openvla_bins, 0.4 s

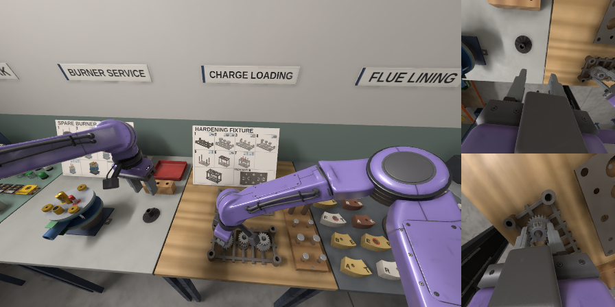R -20 292 546, -12 73 67, 44 -56 70, 37. L -283 118 515, 0 77 63, 98 12 -15, 47. Base. Camera 1483, 0 -78 -63

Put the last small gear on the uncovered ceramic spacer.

128 128 128 128 128 128 128 128 128 128 128 128 128 127 128 128 128
